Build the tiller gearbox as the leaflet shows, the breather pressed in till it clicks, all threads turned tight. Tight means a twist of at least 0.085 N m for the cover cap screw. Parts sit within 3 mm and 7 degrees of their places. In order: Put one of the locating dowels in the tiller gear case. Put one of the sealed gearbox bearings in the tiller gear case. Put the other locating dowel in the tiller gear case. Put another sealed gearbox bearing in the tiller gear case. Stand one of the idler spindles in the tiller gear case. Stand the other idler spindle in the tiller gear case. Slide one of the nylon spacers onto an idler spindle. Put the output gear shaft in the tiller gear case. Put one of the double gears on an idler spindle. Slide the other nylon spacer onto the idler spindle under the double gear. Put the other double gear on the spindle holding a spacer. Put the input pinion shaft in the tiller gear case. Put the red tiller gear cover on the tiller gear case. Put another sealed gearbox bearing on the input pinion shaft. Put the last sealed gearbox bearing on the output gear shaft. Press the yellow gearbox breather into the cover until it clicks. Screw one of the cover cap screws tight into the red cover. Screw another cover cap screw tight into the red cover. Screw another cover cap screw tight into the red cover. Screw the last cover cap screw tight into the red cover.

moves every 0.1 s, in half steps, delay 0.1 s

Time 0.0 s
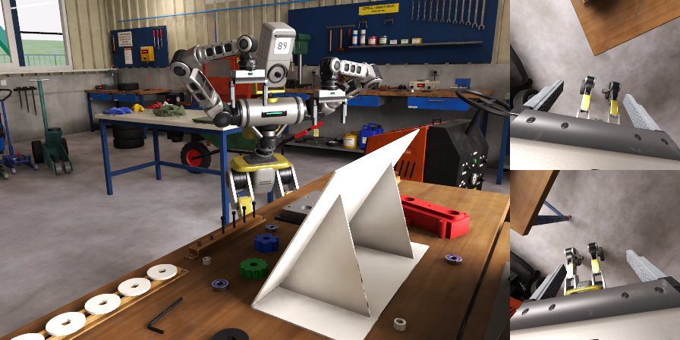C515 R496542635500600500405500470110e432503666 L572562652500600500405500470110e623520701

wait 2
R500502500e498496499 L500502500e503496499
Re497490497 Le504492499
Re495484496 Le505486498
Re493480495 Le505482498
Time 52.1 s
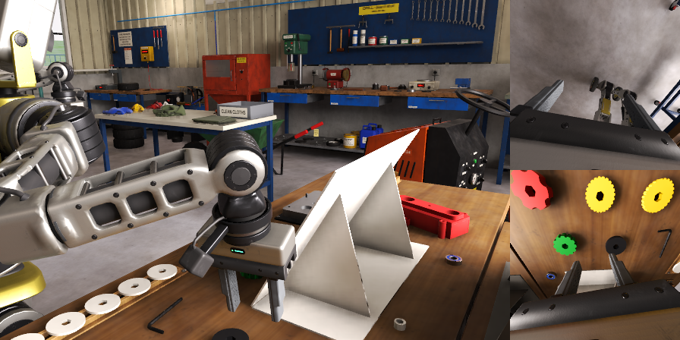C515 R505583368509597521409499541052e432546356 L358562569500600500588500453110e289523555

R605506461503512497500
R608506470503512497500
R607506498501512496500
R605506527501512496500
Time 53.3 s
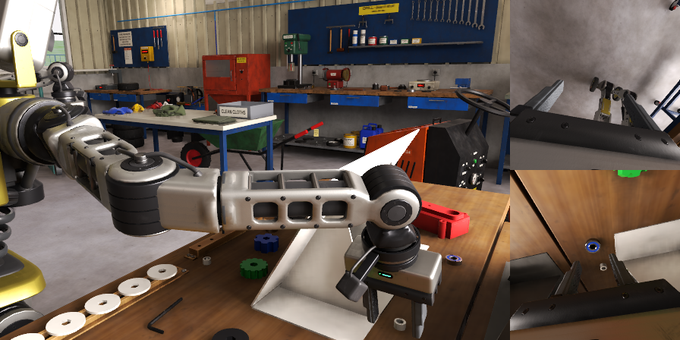C515 R550595379518595525418500558052e468541370 L358562569500600500588500453110e289523555

hold
R500502500
hold
hold
hold
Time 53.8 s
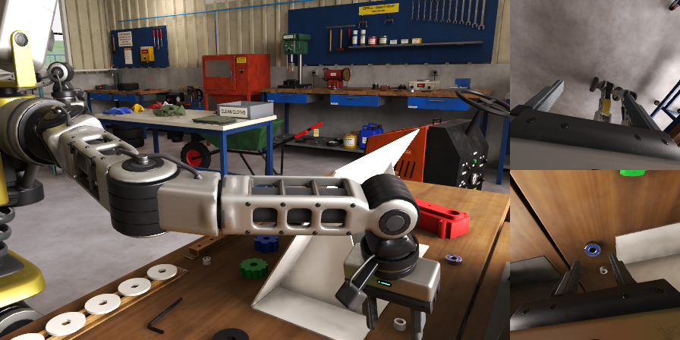C515 R550596379518595525418500558052e468541370 L358562569500600500588500453110e289523555

R500512500500502500500
R501526498
R501532498
R503530499
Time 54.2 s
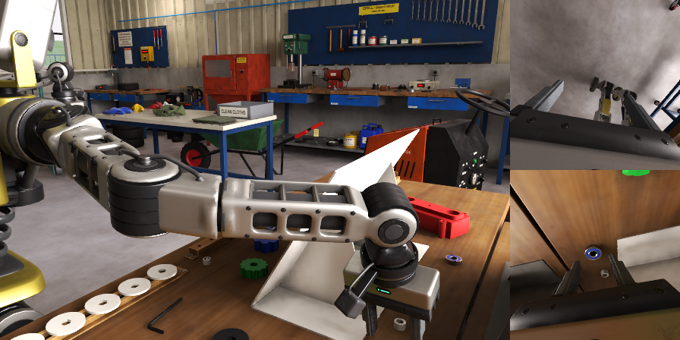C515 R550601379518595525419500558052e468542370 L358562569500600500588500453110e289523555

R500520500
R500510500
hold
hold
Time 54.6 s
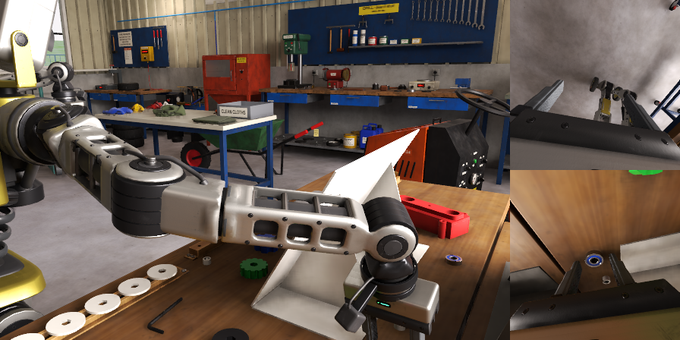C515 R550604378518595525419500558052e469542371 L358562569500600500588500453110e289523555

hold
R500500500500500500460
R500500500500500500460
R500500500500500500460
R500500500500500500490
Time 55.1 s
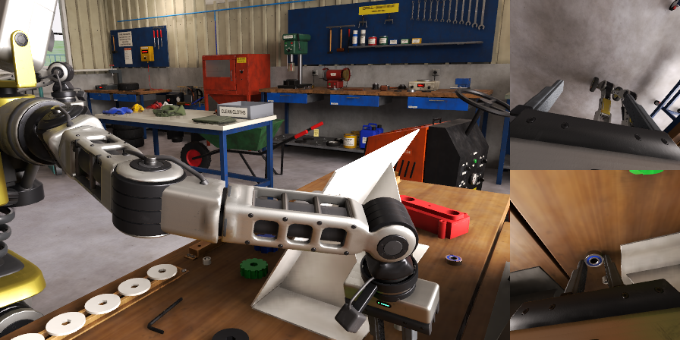C515 R550604379518595525419500558030e469542371 L358562569500600500588500453110e289523555

R500500500500500500490
R500500500500500500490
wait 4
R497482497
R491464490
R473450469e471506479
R454444443
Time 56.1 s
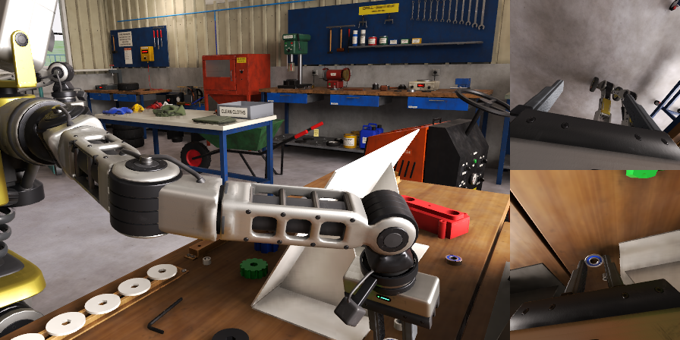C515 R548599377518595525419500558030e465542368 L358562569500600500588500453110e289523555

R442444431
R435446432
R426446452501498503500e437500469
R416444479e426504469
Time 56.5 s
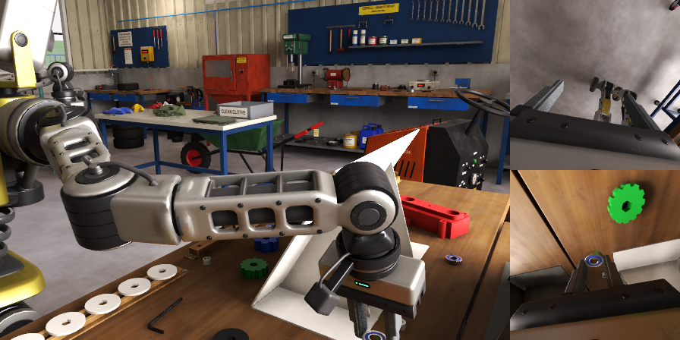C515 R536587363518595525419500558030e453542361 L358562569500600500588500453110e289523555

R414446514500498500500e419506471
R413452541e421506476
R414456557e428506483
R417458562e432506489
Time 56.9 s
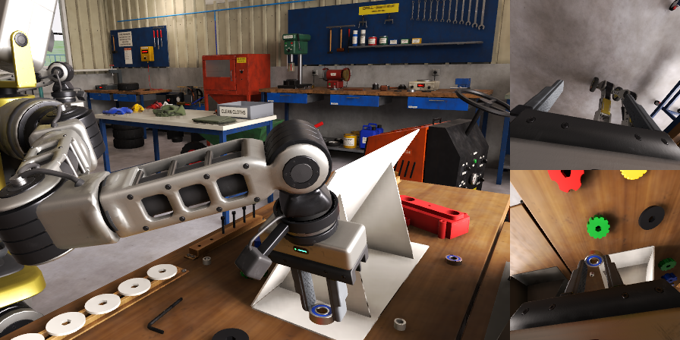C515 R517575367519595524418501558030e436543356 L358562569500600500588500453110e289524555

R419462567e445504493
R423466573503498503500e455504497
R436478585e466506499
R448490598502498501500e485504501
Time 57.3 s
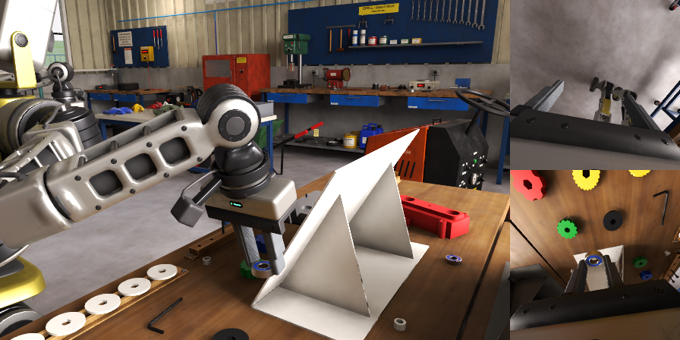C515 R500567381518595525418501557030e425544355 L358562569500600500588500453110e289523555

R464502608502498501500e502506501
R473510611e522504504
R481514608502498501500
R483514600502498501500
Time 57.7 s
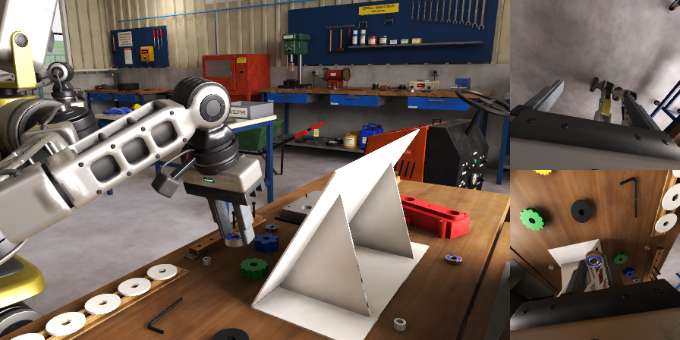C515 R493568403518595525418501557030e428544355 L358562569500600500588500453110e289523555

R486510580
R491506556
R495504532
R497504516502498501500
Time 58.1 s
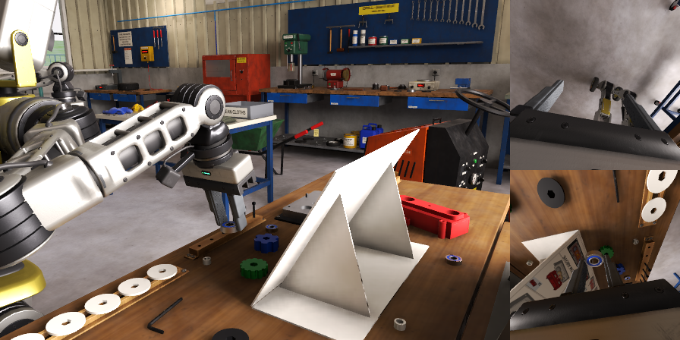C515 R490570418517595525417500556030e434542355 L358562569500600500588500453110e289523555

hold
hold
hold
B504500500
B516500498
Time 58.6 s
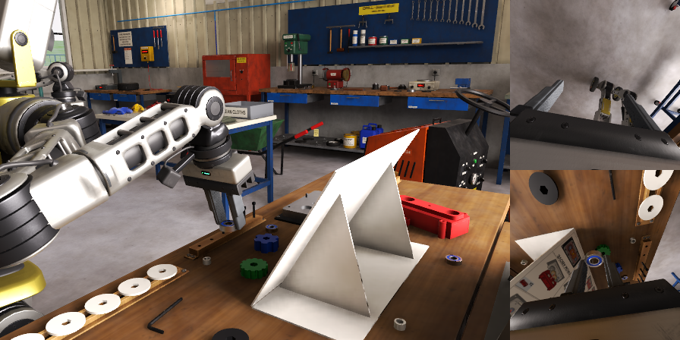C515 R490570419517595526417500555030e434543356 L358562569500600500588500453110e289523556

B532500497
B545500495
R503500503 B553500495
B555500494
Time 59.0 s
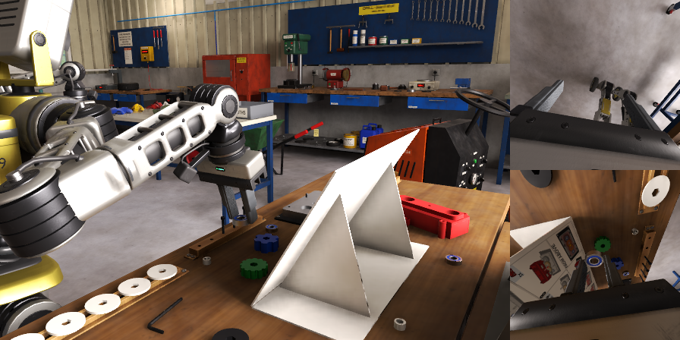C515 R499570429517595526417500556030e444543368 L368562581501600500588500452110e301523570

B550500495
B539499496
B524499498
B511500501
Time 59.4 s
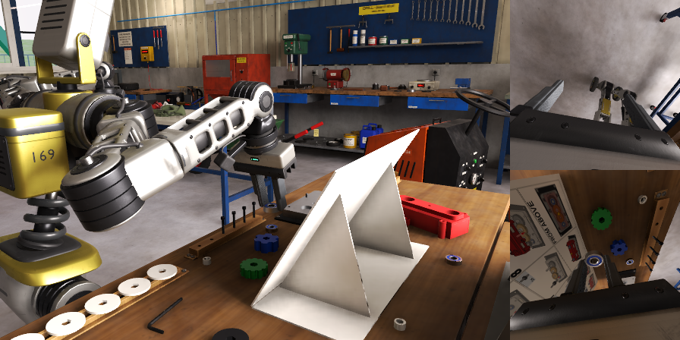C515 R511570443517595525418500557030e454542381 L383562596500600500587500451110e314523584

B511501509
B524501521
R502500505 B541501533
B552501541
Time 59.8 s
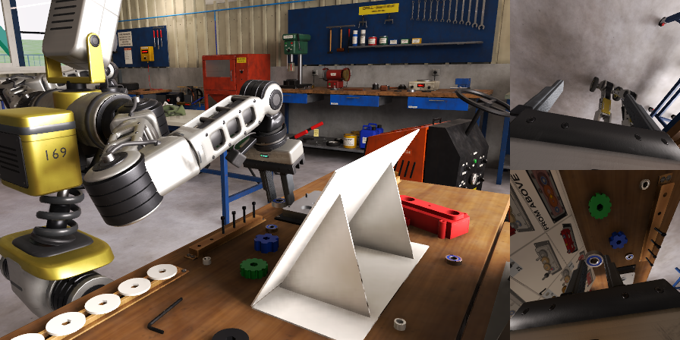C515 R517570453517595527416500554030e465543392 L382562601501600500589500455110e314523587

L499502502 B556502544
R500500500 B553502542
B544502535
B531501525
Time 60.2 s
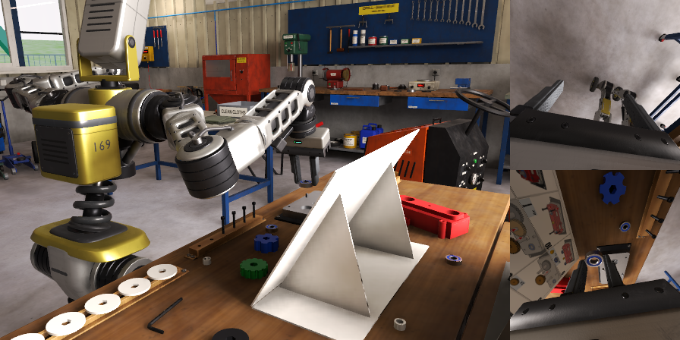C515 R534570488513595528410500543030e489542420 L381562618500600500594500466110e314523595

L499498497 B515500512
R498498495 L501498498
hold
hold
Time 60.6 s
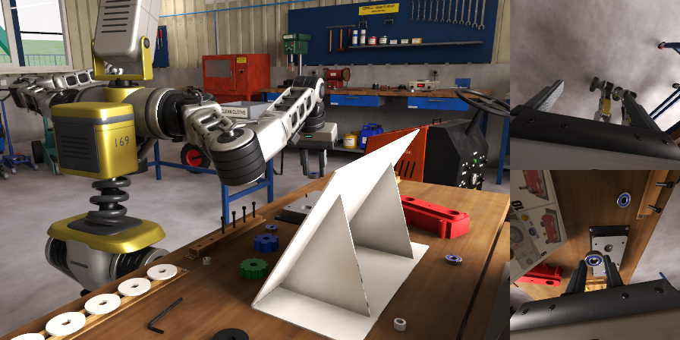C515 R537570497512595528408500540030e493542425 L380562622500600500595500469110e315523596

hold
L500500500
hold
hold
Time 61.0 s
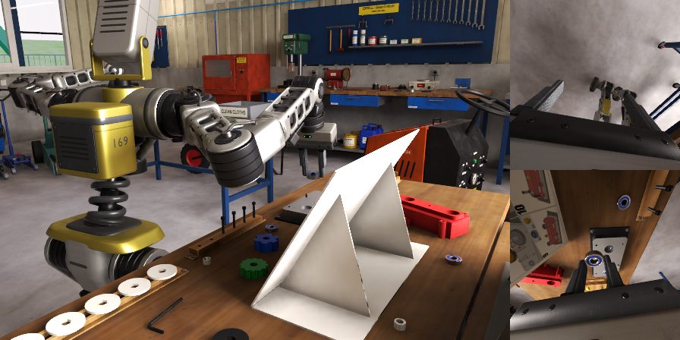C515 R537570497512595528408500540030e493542425 L380562622500600500595500469110e315523596

R499500502500494500500
R498502506500486500500
R499504510500476500500
R498506512500468500500
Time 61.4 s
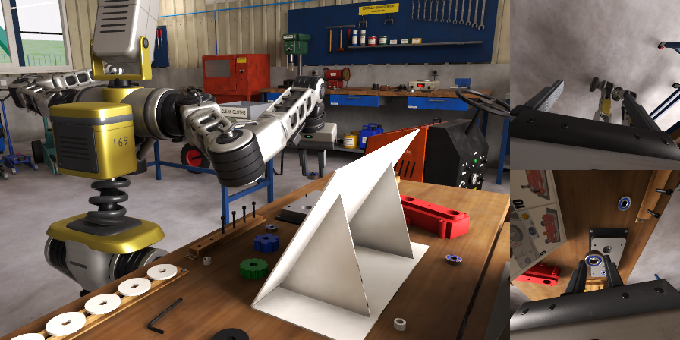C515 R537570498509595529405500531030e494542425 L380562622500600500595500469110e315523596

R497508514500464500500
R497508514500462500500e520506509
R497506514500462500500
R497506514500464500500
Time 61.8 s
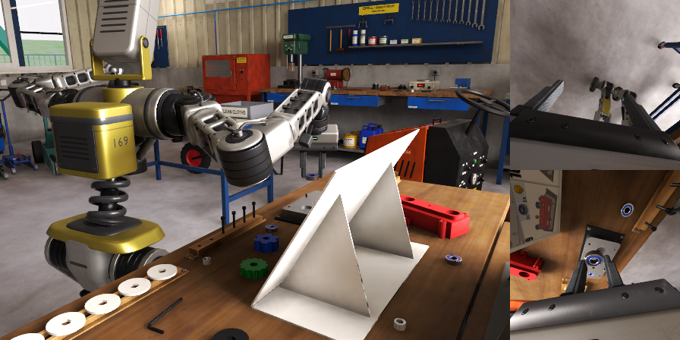C515 R536572501501595531400500503030e498543427 L380562622500600500595500469110e315523596

R497508514500464500500
R497508514500462500500
R498506512500462500500
R498506512500464500500e523504512
